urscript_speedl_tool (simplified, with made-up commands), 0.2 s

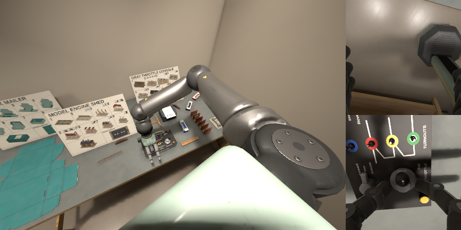R -135 677 330, 1 100 1, 40 1 -92, 30, tips 0 -24 145, 23 102 129, 0 23 146, -23 103 129. L -547 357 -134, 0 100 0, 82 0 57, 126, tips 0 76 145, 23 -74 147, 0 -74 147, -23 -74 147. Base. Head -34 49. Camera 741, 0 75 66, 100 0 0

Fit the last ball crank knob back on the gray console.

right: speedl(in_tool([0.005, 0.002, 0.000, 0.00, 0.00, 0.00]), a=5)
right: rq_move(208)
right: set_thumb([0.000, 0.025, 0.000])
right: set_index([0.000, 0.000, 0.000])
right: set_middle([0.000, -0.024, 0.000])
right: set_ring([0.000, 0.000, 0.000])
left: speedl(in_tool([0.000, 0.000, 0.000, 0.00, 0.00, 0.00]), a=5)
left: rq_move(0)
left: set_thumb([0.000, 0.000, 0.000])
left: set_index([0.000, 0.000, 0.000])
left: set_middle([0.000, 0.000, 0.000])
left: set_ring([0.000, 0.000, 0.000])
set_base([0.000, 0.000, 0.00])
set_head([0.00, 0.00])
